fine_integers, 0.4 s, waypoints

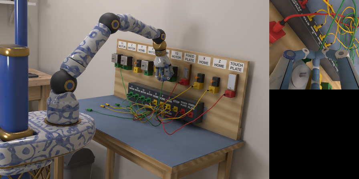R 675 -15 221, 31 -1 -95, -45 88 -15, 0, tips 0 -3 135, 6 5 133, -4 8 135. Base. Camera -687 -1253 582, 66 72 -23, 74 -66 7
67550,-1492,22120,-6916,27529,-1230,0,0,-306,13466,648,531,13280,-427,796,13519,0,0,0

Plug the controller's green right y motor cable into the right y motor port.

67947,-1487,21982,-6911,27488,-1247,3480,0,2203,10647,-2048,-1159,9742,2662,-1595,9094,-34,-2,-1
